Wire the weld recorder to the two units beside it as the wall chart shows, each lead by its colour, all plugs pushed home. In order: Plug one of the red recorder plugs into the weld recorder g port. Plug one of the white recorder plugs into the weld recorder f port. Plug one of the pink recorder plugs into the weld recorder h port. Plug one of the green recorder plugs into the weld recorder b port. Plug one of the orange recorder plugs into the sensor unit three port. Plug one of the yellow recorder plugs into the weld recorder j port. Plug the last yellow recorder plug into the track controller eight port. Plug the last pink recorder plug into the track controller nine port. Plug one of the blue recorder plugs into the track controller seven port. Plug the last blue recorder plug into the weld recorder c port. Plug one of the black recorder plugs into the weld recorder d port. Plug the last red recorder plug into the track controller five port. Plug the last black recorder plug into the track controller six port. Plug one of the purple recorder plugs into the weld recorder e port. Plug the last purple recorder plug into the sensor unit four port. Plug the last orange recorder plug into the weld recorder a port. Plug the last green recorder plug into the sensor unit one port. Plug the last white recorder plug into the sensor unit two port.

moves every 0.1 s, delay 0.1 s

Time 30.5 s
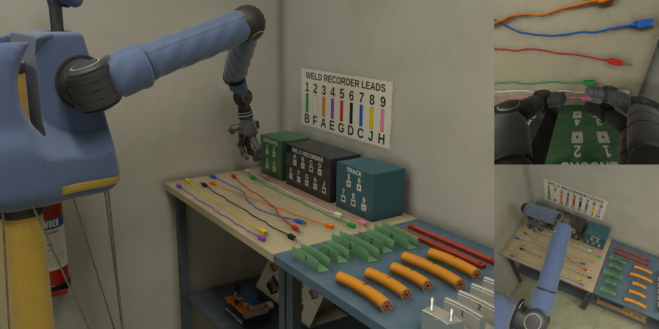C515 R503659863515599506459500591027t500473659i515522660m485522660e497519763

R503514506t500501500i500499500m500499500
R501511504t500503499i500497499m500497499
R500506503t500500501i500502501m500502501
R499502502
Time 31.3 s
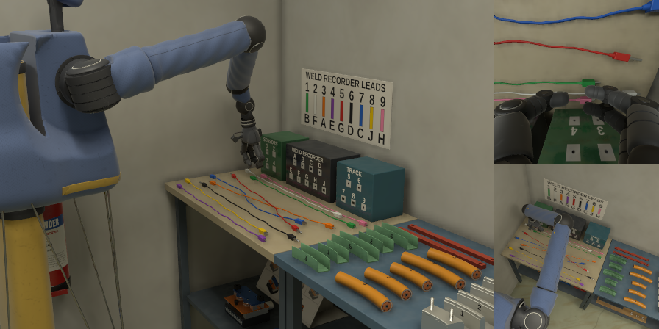C515 R506666866516599507459500591023t500477658i515522660m485522660e497526766

R499519502501499499500
R499525502501498499500
R500523502e499520507
R499521501500499500500e498517507
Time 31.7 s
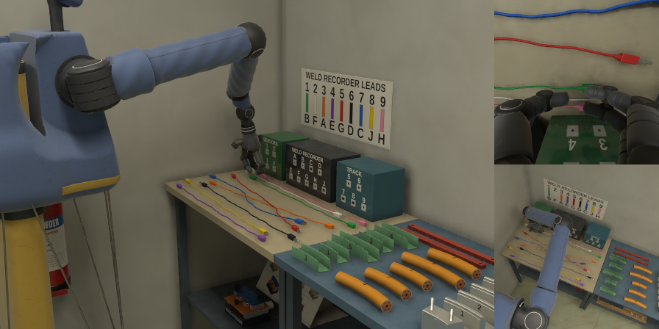C515 R506675867516598508458500591023t500477658i515522660m485522660e497531767

R498515501
R499507500
R497502499
R491501495
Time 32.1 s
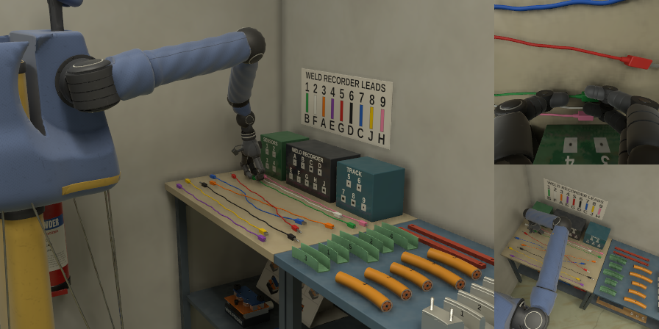C515 R506680868516598508457500590023t500477658i515522660m485522659e496536769

R484501491
R478500488
R475500486m500501502e501497498
R473500486
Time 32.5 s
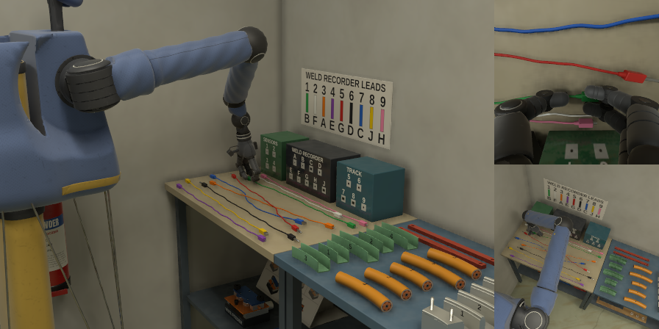C515 R500680864516598508457499590023t500477658i515522660m485521659e498535767

R473500486i500501501m500502502
R476500488
R479500490m500502502
R487500493
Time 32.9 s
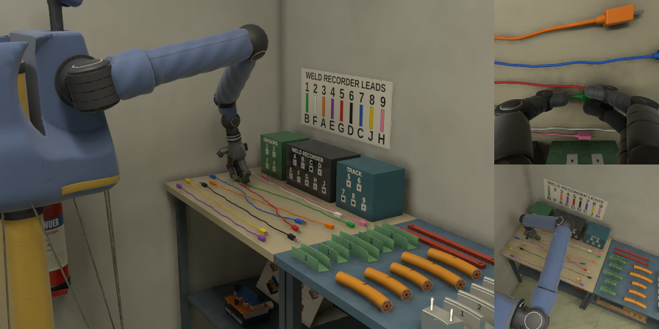C515 R490680859516598508457499590023t500476658i515522660m485522660e499533765

Rm500502502
hold
hold
R498489500e497494502
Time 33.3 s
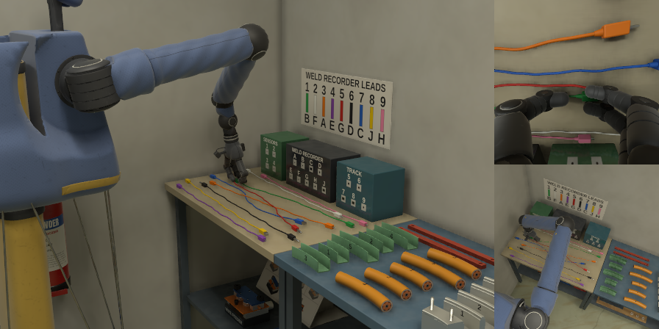C515 R488680858516598508457499590023t500476658i515522660m485522660e499533765

R498479501500498500500e497484499
R498475505500492499500m500501500e497482498
R497480507500484499500m500499499e497486499
R496487508500478500500e497489500
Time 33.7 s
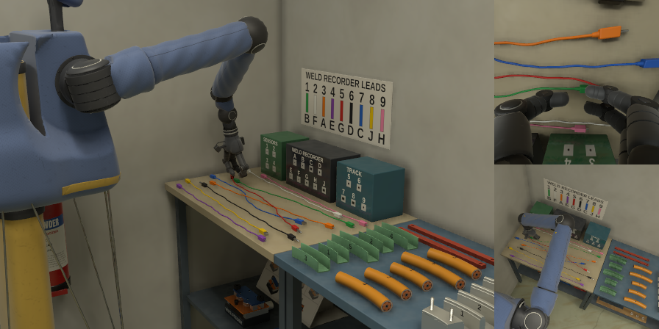C515 R488673859516598510450500587024t500476658i515522661m485523661e498527764

R497491508500473500500m500499499e497489500
R497493509500471499500e497490500
R496494510501472499500e497493501
R496495510501472499500e500498499
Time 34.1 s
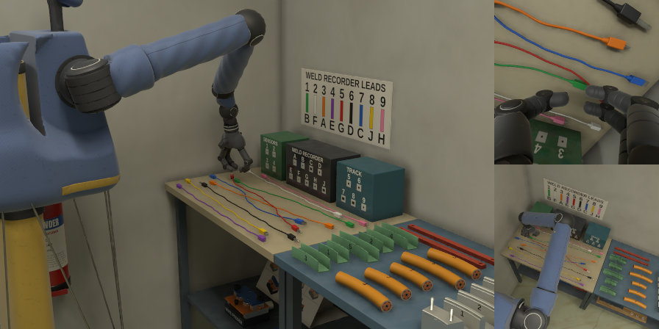C515 R487670863512598514421501562024t500476658i515522661m485522660e496521764

R496494510501472500500e506506495
R497494510501472500500e506507495
R497495510501472500500e502503499
R497496510501471499500e504508498
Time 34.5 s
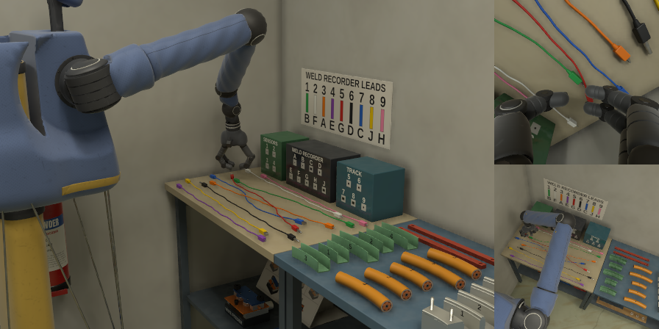C515 R486668867506598519403501525024t500476658i515522661m485522660e497520762

R497496510501471499500e505511498
R497498508501472500500e504511499
R497498509501472500500e504512499
R497500510501475500500e500512505
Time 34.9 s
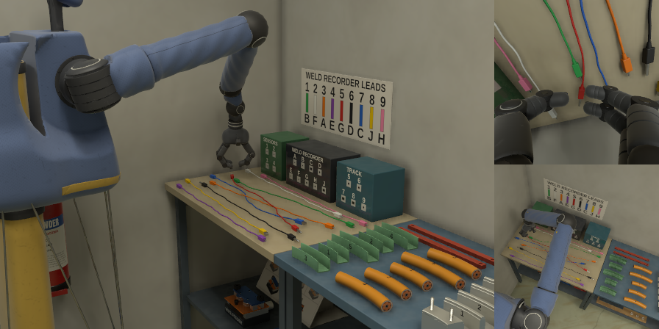C515 R485667871498598520401501484024t500476658i515522661m485522660e498522762

R496503512501479500500
R495510514501488500500
R494515512
R497512507
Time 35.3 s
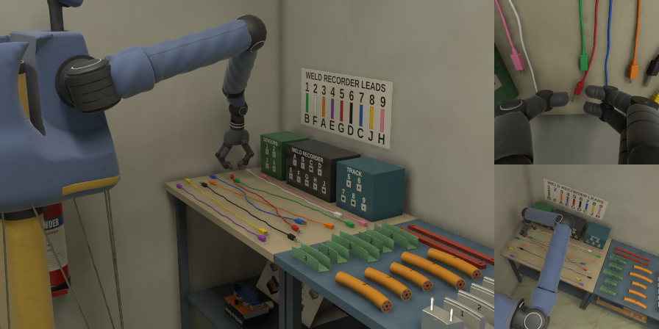C515 R484670876493598519408501460024t500476658i515522661m485522660e497525765

hold
hold
hold
R498499500500500499500
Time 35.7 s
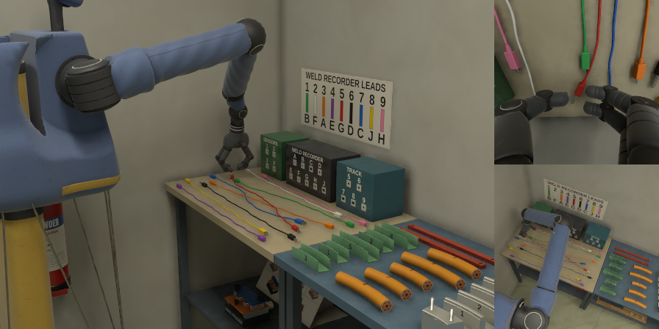C515 R483672877493598520408501461024t500476658i515522661m485522660e497528766

hold
R498501501500502500500
R498503500500506500500
R496506498500511499500
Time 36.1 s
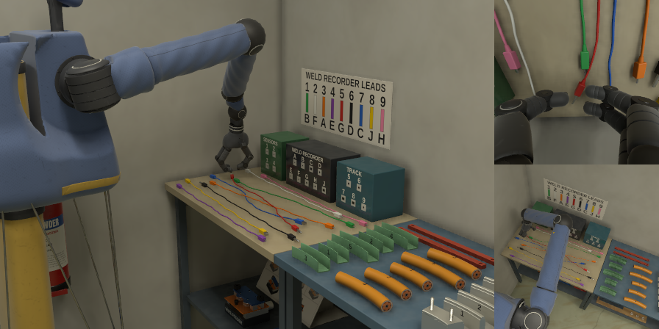C515 R483673877494598520407502462024t500476658i515522661m485522660e496528767

R494509498500515499500
R493511499500514500500
R495512499500510500500
R497511499500505499500
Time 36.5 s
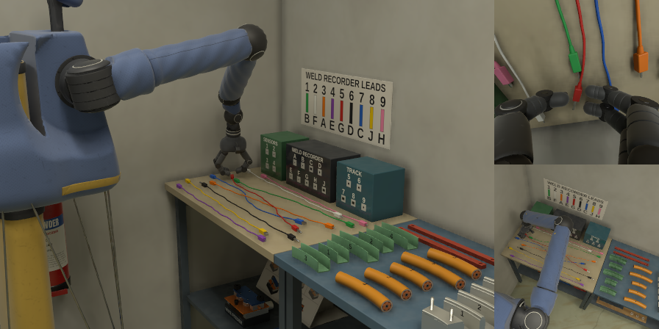C515 R482677876498598521402502480024t500476658i515522661m485522660e498533766

R498512499
R498509500
R499504500500500500500
hold
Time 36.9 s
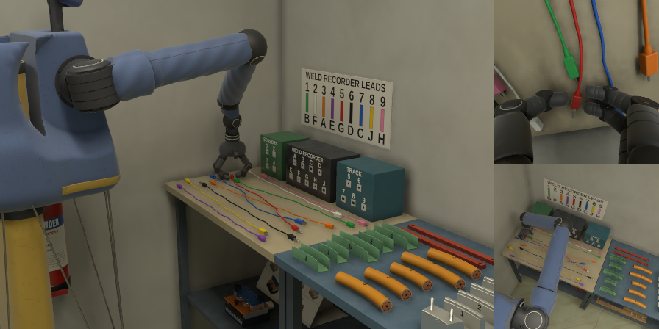C515 R481681876499598521401503483023t500476658i515522660m485522660e498537767

Rt500505500i500496500m500495500
hold
R499500501i500496501m500495500
Rt500503500i500496501m500495500e498502503
Rt500503500i500496501m500495500
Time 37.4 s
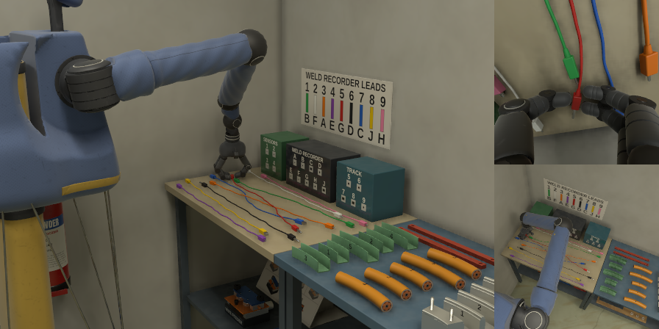C515 R481681876499598521401502483015t500481658i515518659m485518660e498537767

Rt500503500i500496501m500495500
Rt500499500i500496501m500499500
Rt500499500i500501501
Rt500506496i500496498m500494497
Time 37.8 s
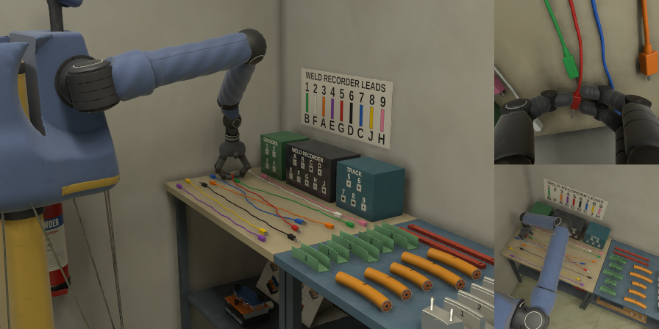C515 R481681876499598521401502483009t500482659i515514660m485514661e497537768

Rt500513493i500492496m500489494
Rt500517490i500487493m500485492
hold
Rt500516490m500485492
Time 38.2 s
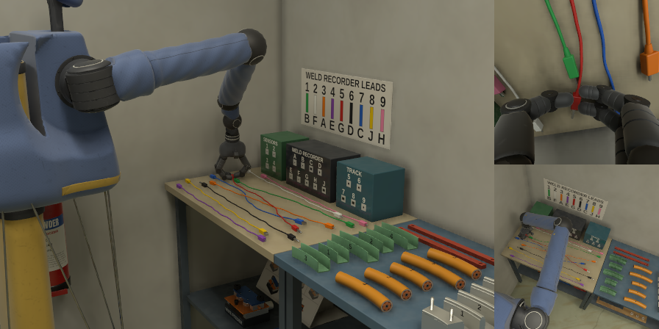C515 R481682876499598521401502483006t500484658i515512659m485513660e497537768

hold
hold
R499488500t500517490
R500476499500501500500
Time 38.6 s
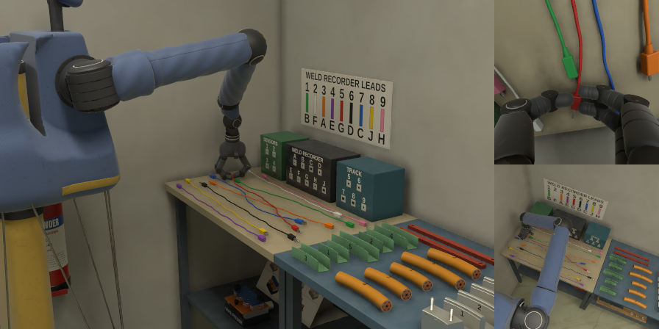C515 R481681876499598521401502483006t500484658i515512658m485513660e497537767

R503462495500504500500e502476491
R506455488500508500500e505471484
R512447480500514501500e511468473
R518446472499518502500
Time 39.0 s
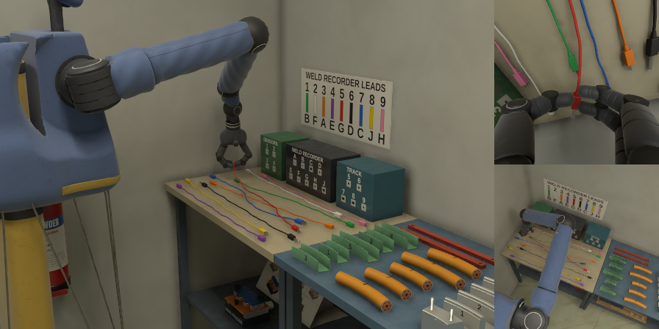C515 R484665873501598521400503491006t500485658i515512659m485514660e499527763

R525452464499521502500
R529465457499522501500e519481456
R533478451500523501500e521489453
R534490448499524502500e522498452
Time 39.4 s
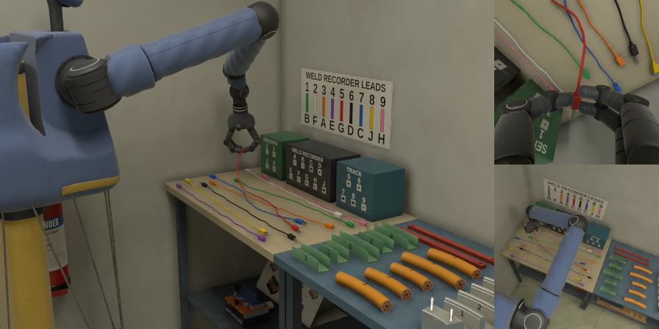C515 R495648857505598521402501522006t500485658i515512659m485514660e506515745

R536500446499523502500e521502452
R536505445500522501500e520506452
R535510446500521500500e518510454
R534514446500522501500e517514455
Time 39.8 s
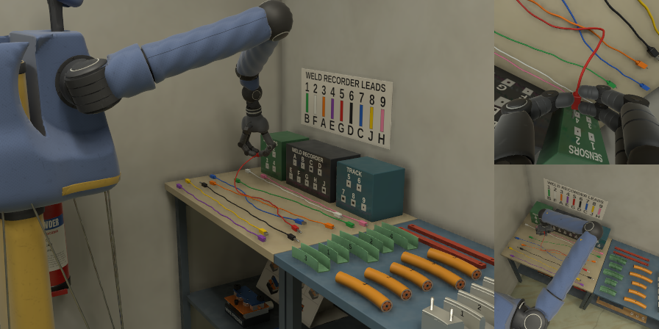C515 R510648834510598520415498552006t500485658i515512659m485514660e515514724

R532523451500521501500e515520462
R531531456500521500500e514524467
R528536466500519500500e511528479
R527534477500516500500e509527486
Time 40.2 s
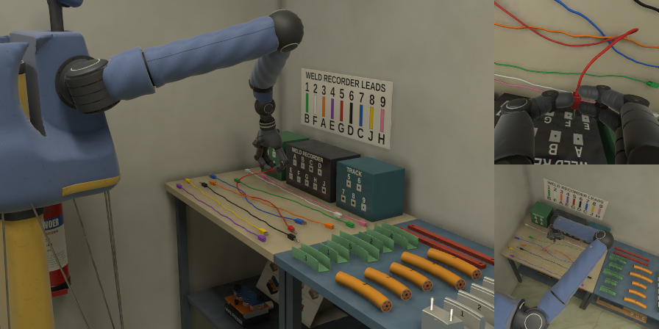C515 R524659814514598517434497575006t500485658i515512659m485514660e521521707

R526527492500510500500e506525497
R526520502e505527501
R523514508e505530501
R518509508e503523504
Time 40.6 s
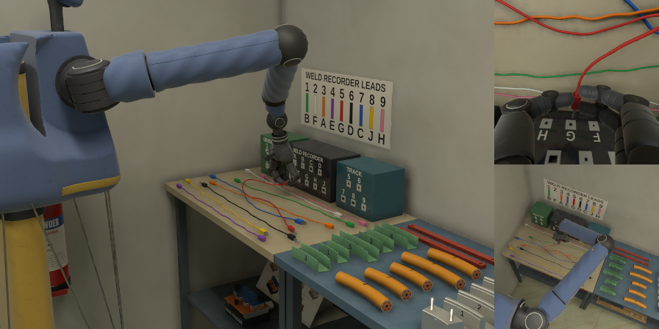C515 R535670811515598515444496583006t500485658i515512659m485514660e524531703

R509504506e501511505
R502500503e500505504
Re501505499
hold
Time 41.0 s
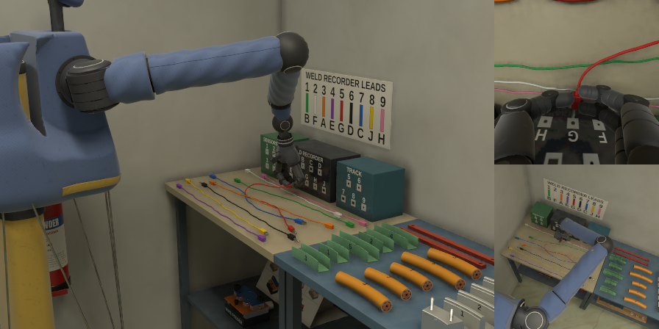C515 R539672813516598515444496583006t500485658i515512659m485514660e525536704

hold
hold
hold
R498498501
R498497501
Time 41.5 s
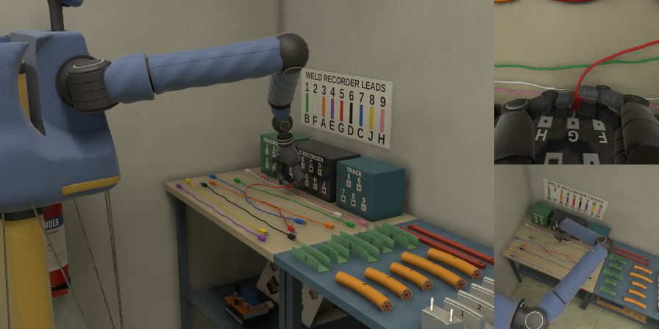C515 R539672813516598515444496583006t500485658i515512659m485514660e525537704

hold
hold
hold
R502500503
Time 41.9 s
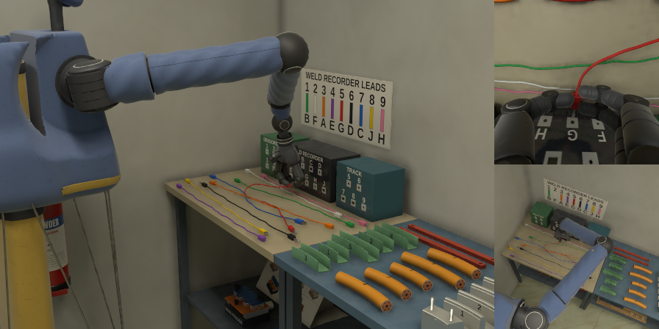C515 R539672813516598515444496583006t500485658i515512659m485514660e525537704

R506500506
R507500507500501500500
R506499506
R506498504
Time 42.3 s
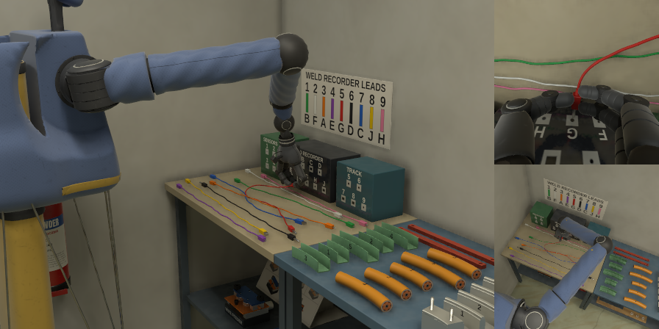C515 R542673815516598515444496583006t500485658i515512659m485514660e525538706

R505498503
R503498502500500499500
hold
hold
